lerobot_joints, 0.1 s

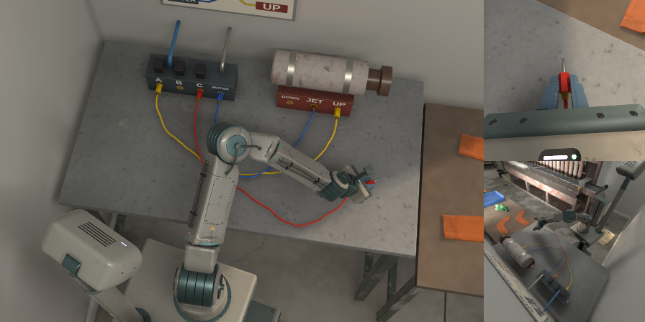R joints -10 57 -60 114 126 33 90, 558 -362 933, 51 -47 -72, -68 -73 -1, 16. Torso joints 553. Base. Camera -250 -249 2743, 38 14 -91, 33 -94 -1
{"j1.pos": -10.3, "j2.pos": 56.9, "j3.pos": -59.7, "j4.pos": 113.7, "j5.pos": 125.7, "j6.pos": 33.1, "j7.pos": 90.5, "grip.pos": 15, "t1.pos": 552.5, "forward.pos": 0.0, "left.pos": 0.0, "turn_left.pos": 0.0}

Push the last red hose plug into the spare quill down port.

{"j1.pos": -13.3, "j2.pos": 56.6, "j3.pos": -59.3, "j4.pos": 114.1, "j5.pos": 126.7, "j6.pos": 37.5, "j7.pos": 84.8, "grip.pos": 0, "t1.pos": 552.5, "forward.pos": -0.1, "left.pos": 0.0, "turn_left.pos": 0.0}
